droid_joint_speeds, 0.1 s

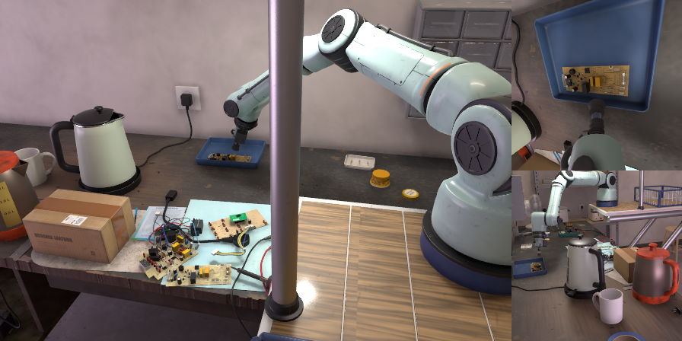R joints -30 80 36 61 -47 30 -120, 829 490 809, 12 35 -93, 20 -92 -33, 40. Camera -283 146 1408, 84 21 -51, 23 -97 -3

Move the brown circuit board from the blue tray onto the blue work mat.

[-0.04, -0.01, -0.04, -0.05, -0.32, 0.26, -0.73, 0.00]
